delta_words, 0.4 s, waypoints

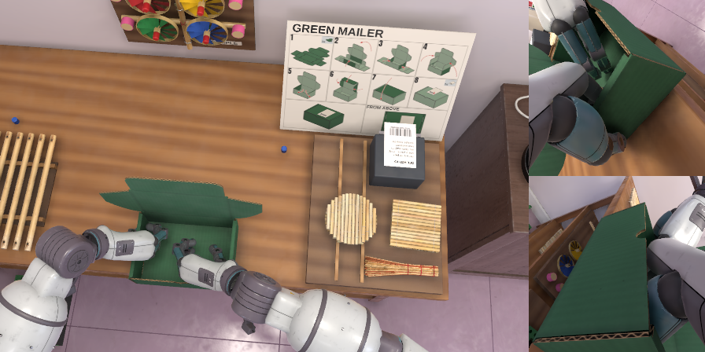R -154 1258 242, -7 79 61, -99 -14 8, 31, tips 16 34 152, 28 85 154, 6 85 154. L -303 1247 284, -9 86 51, -99 -14 7, 4, tips 22 -53 151, 30 -78 153, 6 -79 152. Base. Camera 2100, 0 95 32, 100 0 0

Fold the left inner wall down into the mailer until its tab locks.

R right 4 down 3 away 7 tipnear 1 cw 3 open 2t506497501i502499500m500499499 L right 2 down 6 away 1 tipaway 0 close 4t503476489i500512497m500501500
